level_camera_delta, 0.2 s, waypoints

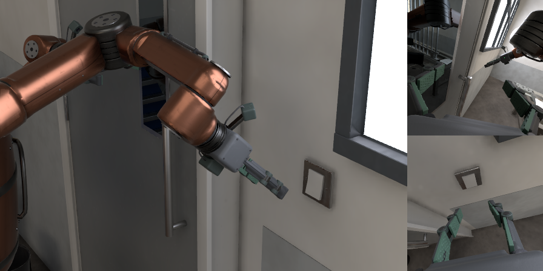R 121 618 1211, 59 70 40, 57 -1 -82, 69. L -203 508 1583, 84 7 -54, -54 -1 -84, 138. Camera 1858, 0 39 92, 100 0 0

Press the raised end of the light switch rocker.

R489494493501499500535 L500500500
